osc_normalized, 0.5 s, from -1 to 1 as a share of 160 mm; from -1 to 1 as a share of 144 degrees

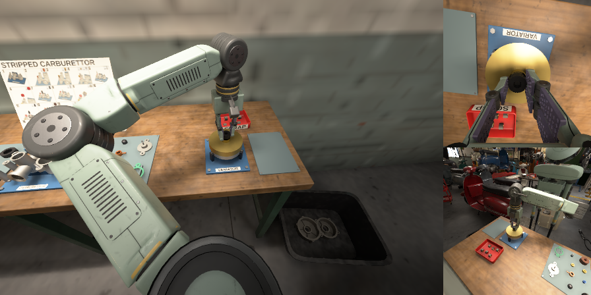R 653 -62 120, 0 0 -100, -13 99 0, 28. Base. Head -5 46. Camera 236 -7 483, 69 -6 -72, -9 -100 0

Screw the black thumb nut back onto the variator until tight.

[0.003, 0.001, 0.004, 0.000, 0.000, -0.349, 0.70, 0.000, 0.000, 0.000, 0.000, 0.000]
